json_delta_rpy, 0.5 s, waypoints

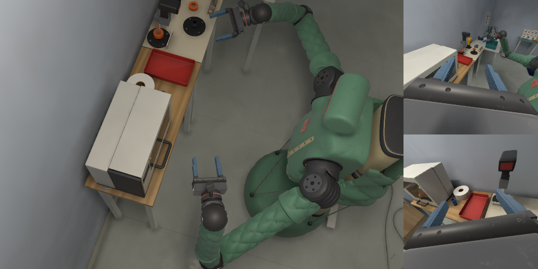R 635 -340 263, 88 40 -27, 42 -91 2, 110. L 540 305 381, 34 -93 -14, -94 -32 -13, 70. Base. Camera 538 779 1768, 3 -38 -93, -97 -22 6

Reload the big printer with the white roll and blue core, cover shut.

{"right": {"position": {"x": 61.5, "y": 167.8, "z": -53.8}, "rotation": {"roll": -23.9, "pitch": -0.2, "yaw": 8.8}}, "left": {"position": {"x": -6.5, "y": 22.5, "z": -0.6}, "rotation": {"roll": 0.1, "pitch": 0.1, "yaw": -0.1}}}
